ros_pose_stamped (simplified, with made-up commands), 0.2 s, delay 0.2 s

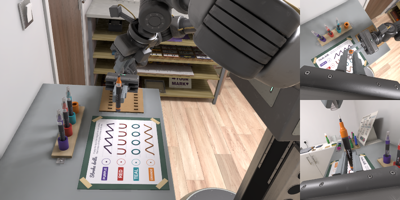R 551 -38 1023, 16 99 0, 99 -16 0, 14. L 547 -16 1146, 33 -37 -87, -75 -66 0, 14. Base. Camera 573 623 1481, -15 -81 -57, -99 12 9
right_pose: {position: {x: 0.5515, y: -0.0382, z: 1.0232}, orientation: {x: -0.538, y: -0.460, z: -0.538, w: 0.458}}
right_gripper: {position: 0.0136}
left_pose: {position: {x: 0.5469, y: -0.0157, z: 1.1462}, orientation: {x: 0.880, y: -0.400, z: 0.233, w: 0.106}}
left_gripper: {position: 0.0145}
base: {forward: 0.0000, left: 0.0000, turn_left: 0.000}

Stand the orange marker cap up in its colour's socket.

right_pose: {position: {x: 0.5517, y: -0.0383, z: 1.0230}, orientation: {x: -0.540, y: -0.459, z: -0.537, w: 0.458}}
right_gripper: {position: 0.0000}
left_pose: {position: {x: 0.5507, y: -0.0335, z: 1.1460}, orientation: {x: 0.880, y: -0.400, z: 0.235, w: 0.106}}
left_gripper: {position: 0.0004}
base: {forward: 0.0001, left: 0.0000, turn_left: 0.000}
